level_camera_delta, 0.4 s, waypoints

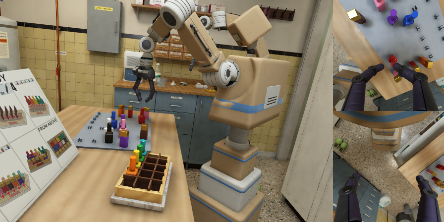R 190 83 1222, 0 100 0, -68 0 -73, 126, tips 0 -74 146, 0 74 147. L -81 226 964, 0 100 -2, -89 1 45, 20, tips 0 19 146, 0 -18 146. Base. Camera 1223, 3 27 96, 99 -10 0

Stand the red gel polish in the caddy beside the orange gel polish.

R500500499500500500500 L496517528502499500501i500501500 B500500500
